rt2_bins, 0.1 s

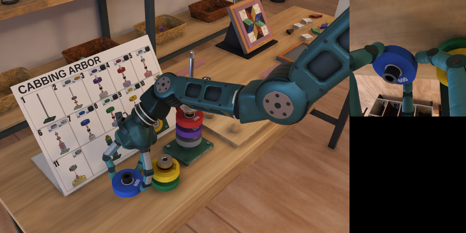R 522 141 61, -7 26 -96, -73 -67 -13, 63, tips 0 -48 152, 19 11 148, -43 25 152. Base. Camera 77 521 694, 50 -61 -61, -77 -64 0

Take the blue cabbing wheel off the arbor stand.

0 128 131 118 127 128 129 172 128 128 128 128 128 128 128 128 128 128 128 128
